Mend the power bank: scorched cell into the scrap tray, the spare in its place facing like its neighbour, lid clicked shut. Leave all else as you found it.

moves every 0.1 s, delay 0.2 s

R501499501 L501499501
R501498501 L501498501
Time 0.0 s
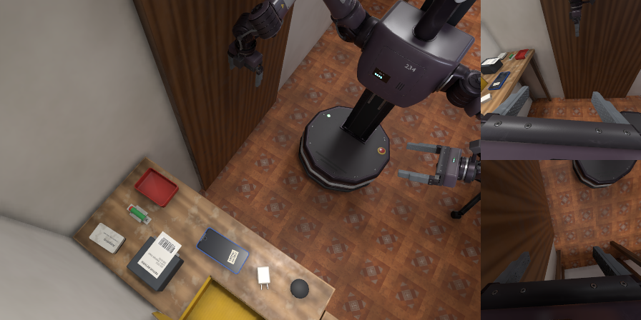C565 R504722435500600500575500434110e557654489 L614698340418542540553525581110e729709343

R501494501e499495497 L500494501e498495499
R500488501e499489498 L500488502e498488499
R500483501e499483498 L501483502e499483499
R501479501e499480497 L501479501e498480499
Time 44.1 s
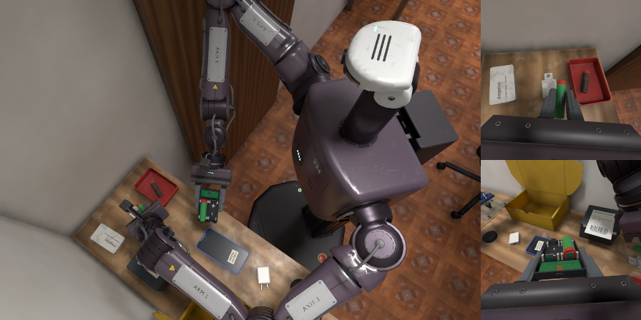C565 R474718310488558420401500515058e489628425 L425730315462575555578495562017e512679229

L534474494508517503500
L534474494507518503500
L535475493507518503500
L536477494508518503500
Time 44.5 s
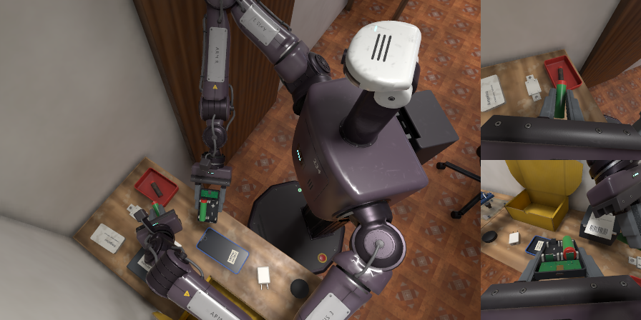C565 R474718310488558420401500515058e489628424 L439719312475566571592493539017e520677220

L538479494508518503500
L542484494508518503500
L545489495508517503500
L544494497507515503500
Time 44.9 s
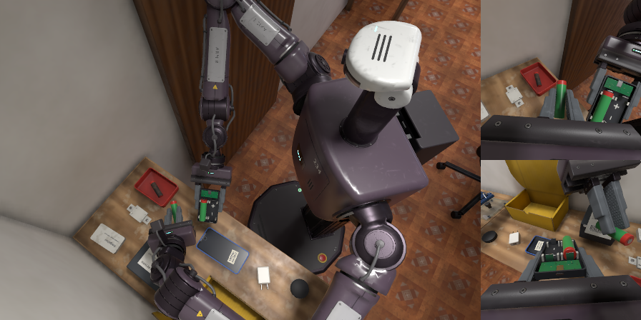C565 R474718310488558420401500515058e489628424 L455709308492556582599495512017e528675213

L541498498506514502500
L532500498505511501500
L521500499504507501500
L512500500502504501500
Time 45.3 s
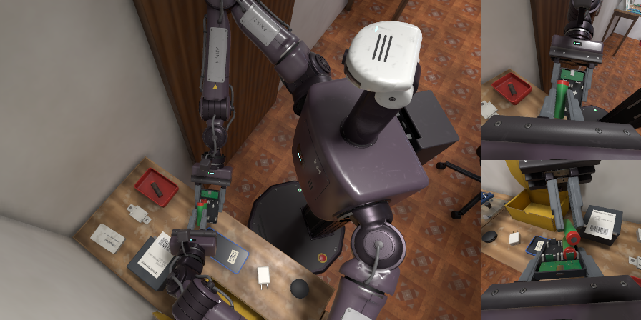C565 R474718310488559420401500515058e489628424 L473707306509548587600499490017e536675209

hold
hold
hold
hold
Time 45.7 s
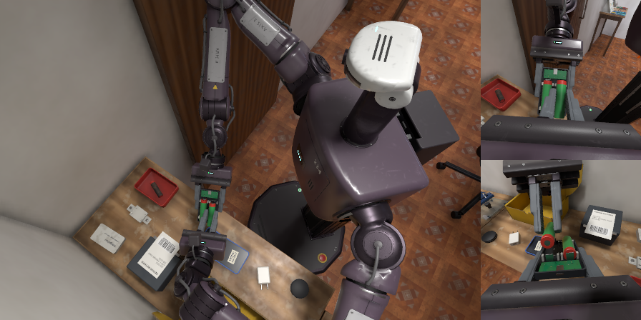C565 R474718310488559420401500515058e489628424 L477707306513546588599500485017e537676209

hold
L500500501
L500500502
hold
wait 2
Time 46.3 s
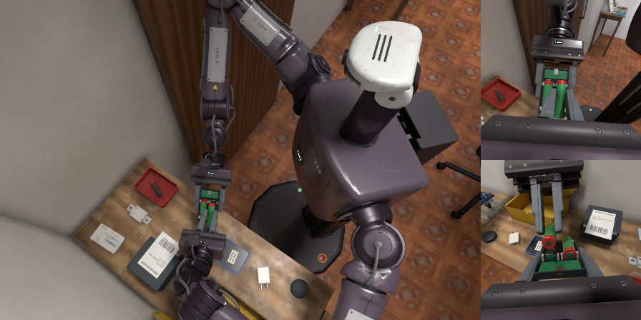C565 R474718310488559420401500515058e489628424 L477707306513546588599500485017e537676209

L502503503502500500500
L503506505504500500500
L503504504506500499500
L502502503507500499500
L501501502507500499500
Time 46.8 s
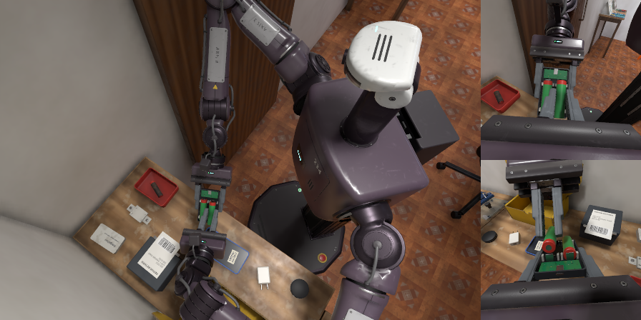C565 R474718310488559420401500515058e489628424 L477709308513542590599500485017e538678209

L501502502506500500500
L502505504503500500500
L502507506
L502509508
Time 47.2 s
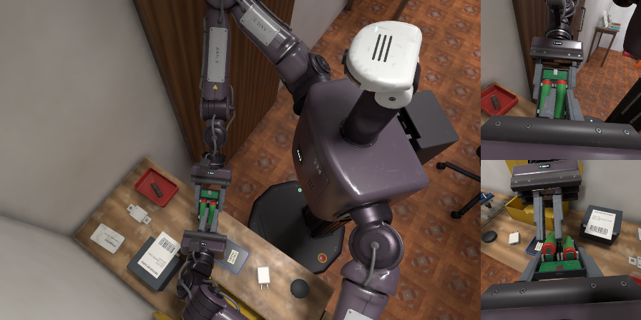C565 R474718310488559420401500515058e489628424 L477711308514533593599501485017e539681209

L503509508500500500500
L502503503
R501495497498500501500 L502497499
L501497499
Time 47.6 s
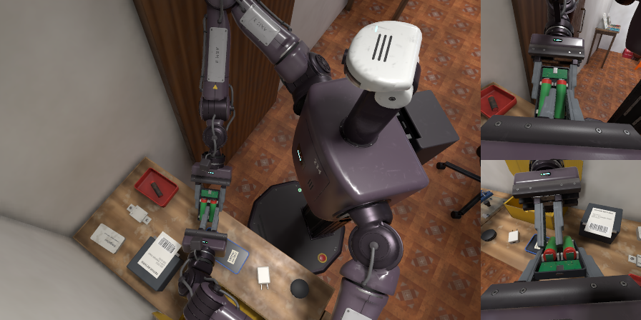C565 R474719311488560421401500515058e489628424 L478713310514532594599501485017e538682210

hold
hold
L502500501500500500510
L503500501500500500504
